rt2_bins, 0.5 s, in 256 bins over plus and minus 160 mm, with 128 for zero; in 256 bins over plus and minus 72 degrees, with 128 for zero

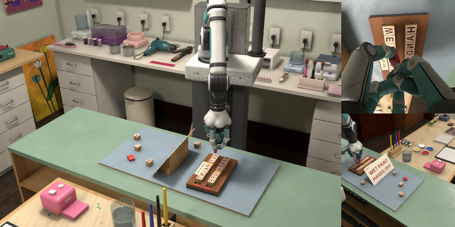R 541 160 114, 10 3 -99, 88 47 10, 19, tips 0 -21 147, -14 4 118, 8 11 147, -9 14 148, 20 7 91. Base. Camera 1795 496 927, -82 -34 -46, -37 93 -4

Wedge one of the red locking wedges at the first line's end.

0 174 119 128 131 120 50 250 128 128 128 128 128 128 128 128 128 128 128 128 128 128 128 128 128 128
